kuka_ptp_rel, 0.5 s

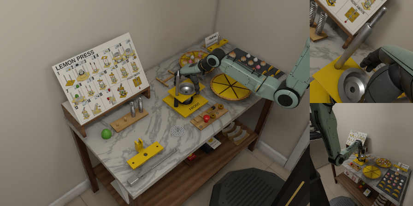R joints -12 -1 103 0 -64 -1, 561 120 116, 1 -1 -100, 97 22 1, 110, tips 19 -8 149, 31 121 150, 8 121 150, -13 48 79. Torso joints 784. Base. Camera -173 969 1116, 54 -46 -71, -66 -75 -1

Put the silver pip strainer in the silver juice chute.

PTP_REL {A1 -1.18, A2 -0.90, A3 7.66, A4 -0.73, A5 -9.14, A6 1.17}
GRIP(95.2)
SET_thumb({thumb_x 0.2, thumb_y 8.5, thumb_z 0.1})
SET_index({index_x 0.1, index_y -9.5, index_z 0.0})
SET_middle({middle_x 0.0, middle_y -7.9, middle_z 0.0})
